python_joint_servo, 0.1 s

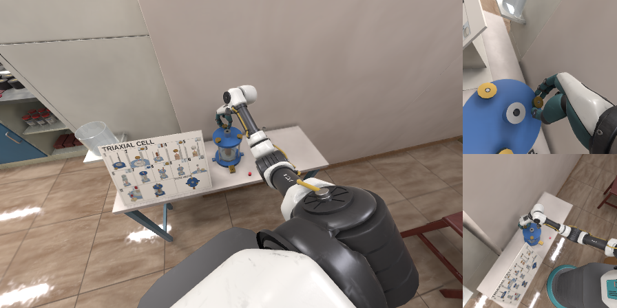R joints 38 27 78 38 -83 -24, 589 -387 190, 0 -2 -100, 94 35 -1, 29, tips 15 25 124, 23 69 125, 6 68 126, -9 40 66, -22 39 59. Torso joints 416. Base. Head -35 50. Camera 58 -50 714, 52 -37 -77, -58 -81 0
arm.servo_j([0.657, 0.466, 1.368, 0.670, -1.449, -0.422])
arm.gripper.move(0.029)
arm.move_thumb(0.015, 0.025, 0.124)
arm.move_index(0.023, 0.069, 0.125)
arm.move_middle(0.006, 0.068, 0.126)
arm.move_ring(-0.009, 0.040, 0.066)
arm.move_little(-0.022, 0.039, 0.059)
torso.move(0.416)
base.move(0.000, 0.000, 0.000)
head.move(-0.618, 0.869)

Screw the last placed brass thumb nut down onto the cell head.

arm.servo_j([0.815, 0.489, 1.115, 0.886, -1.576, -0.902])
arm.gripper.move(0.021)
arm.move_thumb(0.015, 0.027, 0.124)
arm.move_index(0.023, 0.064, 0.125)
arm.move_middle(0.006, 0.062, 0.126)
arm.move_ring(-0.010, 0.040, 0.066)
arm.move_little(-0.021, 0.039, 0.060)
